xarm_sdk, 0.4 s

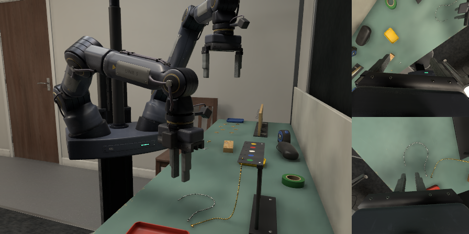R 622 5 81, -1 1 -100, 94 34 0, 25. L 457 235 323, 0 0 -100, 0 -100 0, 110. Camera 1156 -255 328, -89 42 -17, 42 91 0
right.set_servo_cartesian([621.9, 5.3, 81.5, -179.8, -0.8, 110.1])
right.set_gripper_position(190)
left.set_servo_cartesian([457.2, 235.5, 322.8, 180.0, 0.1, 0.0])
left.set_gripper_position(850)

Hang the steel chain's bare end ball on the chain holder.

right.set_servo_cartesian([607.1, 0.5, 33.6, -179.8, -0.1, 118.1])
